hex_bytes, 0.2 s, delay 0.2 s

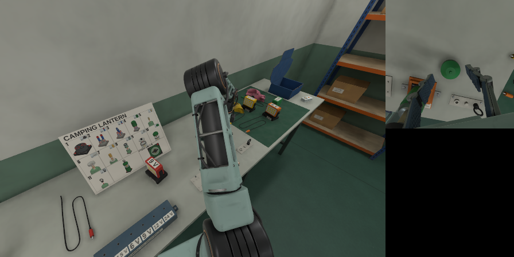R 173 622 636, 1 100 1, 36 -1 93, 82. Base. Camera 691, 0 66 75, 100 0 0

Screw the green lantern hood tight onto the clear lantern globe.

7E68088D7800800800679800800800
